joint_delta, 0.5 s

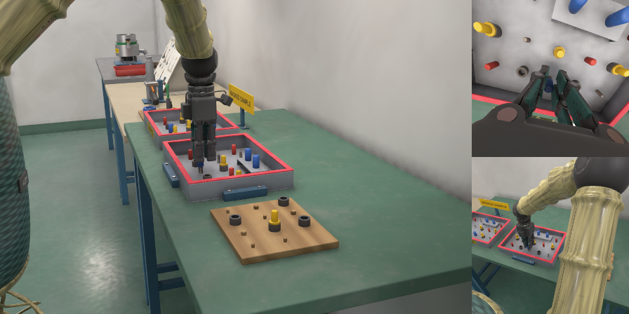R joints 136 -5 54 104 -42 -51 67, 569 227 55, 0 0 -100, 15 -99 0, 17. Torso joints 482. Camera 480 -945 428, 14 94 -31, 99 -15 -2

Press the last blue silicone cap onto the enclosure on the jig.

R478486485501481525513492
